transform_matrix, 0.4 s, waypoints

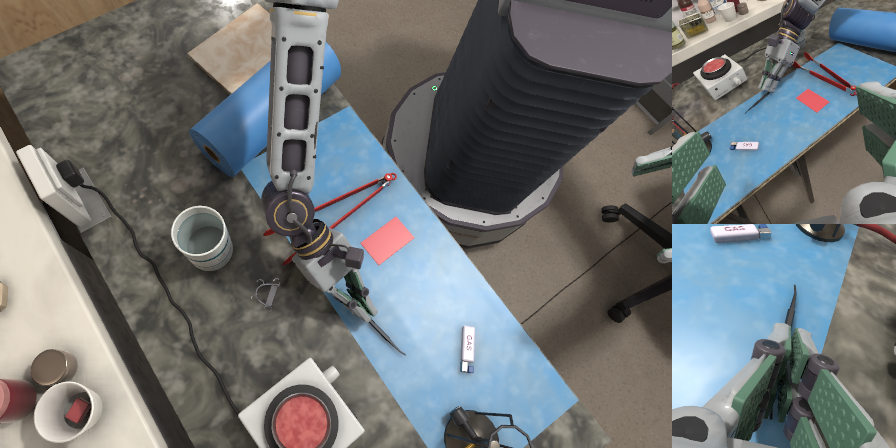R 703 -328 36, 43 63 -65, 82 -57 -1, 3. L 549 6 287, 23 -83 -50, -95 -30 6, 112. Camera 859 -396 847, -34 0 -94, -19 98 7
right matrix: 0.371 0.825 0.426 0.703 0.528 -0.565 0.634 -0.328 0.764 -0.010 -0.645 0.036; gripper: 0.003
left matrix: 0.205 -0.952 0.228 0.549 -0.465 -0.300 -0.833 0.006 0.861 0.065 -0.504 0.287; gripper: 0.112

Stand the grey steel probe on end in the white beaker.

right matrix: 0.333 0.847 0.414 0.704 0.578 -0.531 0.620 -0.336 0.745 0.032 -0.666 0.098; gripper: 0.000
left matrix: 0.204 -0.952 0.229 0.549 -0.464 -0.300 -0.833 0.006 0.862 0.064 -0.503 0.287
